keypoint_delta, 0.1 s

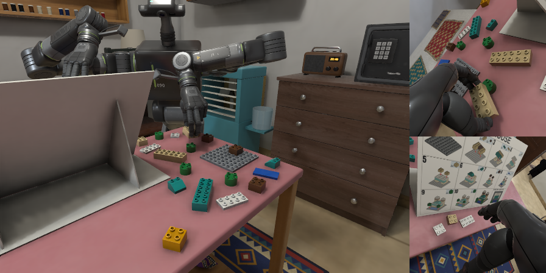R -342 126 707, 0 100 0, -3 0 -100, 96, tips 15 -12 123, 21 106 124, 4 106 125, -13 107 122, -28 104 102. L -48 257 733, 0 100 0, -36 0 93, 57, tips 16 -12 124, 23 -85 125, 6 -84 125, -10 -42 56, -22 -42 51. Base. Camera 317, 0 36 93, 100 0 0

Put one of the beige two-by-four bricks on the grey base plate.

R500500500501500500501500500 L533500483528501490474501509t503462490i499520497m500521495r499499499l500500500 B500500500
